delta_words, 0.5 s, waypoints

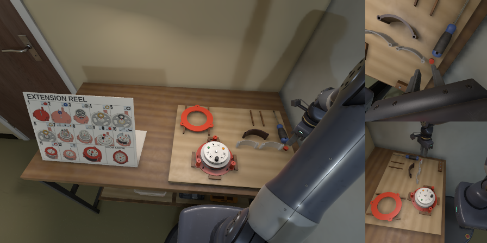R 446 608 388, -6 100 0, 77 5 64, 29. Base. Camera 1511, 0 78 62, 100 0 0

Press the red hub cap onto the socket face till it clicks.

R right 17 down 29 away 4 cw 4 tipright 3 B500500500
